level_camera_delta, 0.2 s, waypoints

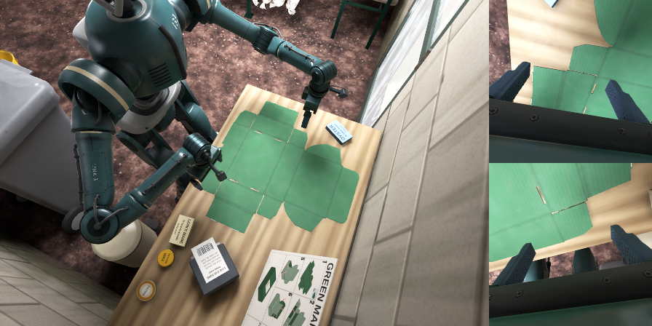R -120 870 389, 5 100 7, -52 9 -85, 110. L 246 858 631, 0 100 0, -42 0 -91, 110. Base. Camera 1783, 0 90 44, 100 0 0

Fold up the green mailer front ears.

R501500500500500499460 L425506526500500500460 B500500500
